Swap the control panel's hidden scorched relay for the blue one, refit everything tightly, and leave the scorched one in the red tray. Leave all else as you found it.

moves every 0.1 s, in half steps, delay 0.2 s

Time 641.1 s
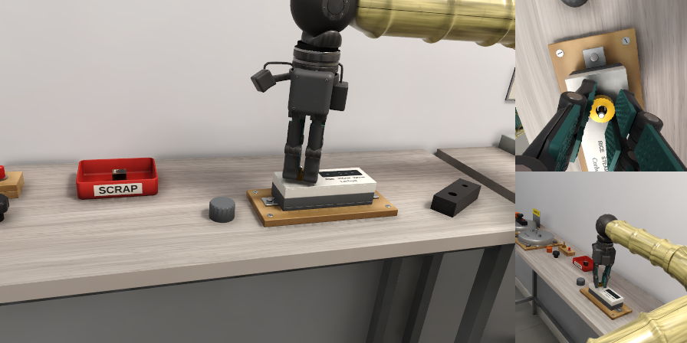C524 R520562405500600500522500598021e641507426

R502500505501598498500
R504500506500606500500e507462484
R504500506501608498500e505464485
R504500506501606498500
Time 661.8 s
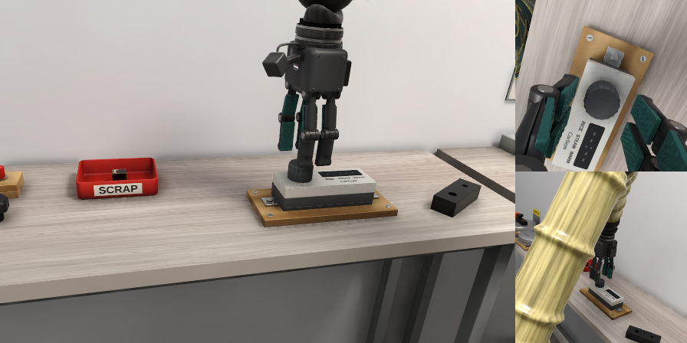C524 R521551406500600500466500594064e619437359

R517426466e538478460
R527454449500500500500e541478457
R529480445e537482462
R521494459e525488474
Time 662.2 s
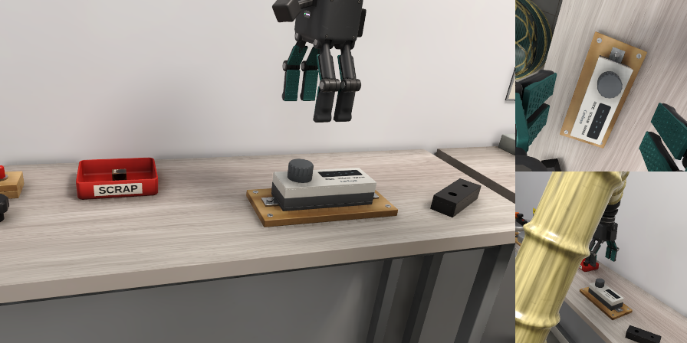C524 R524535400500600500466500594090e628433351

R510500478e512494488
R503502493
R501500498
hold
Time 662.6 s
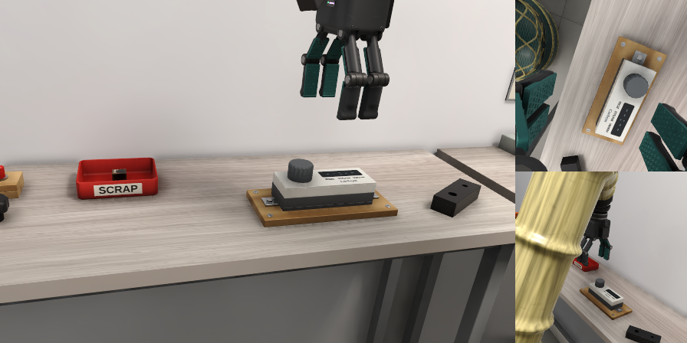C524 R528533393500600500466500594090e631431347

hold
hold
hold
hold
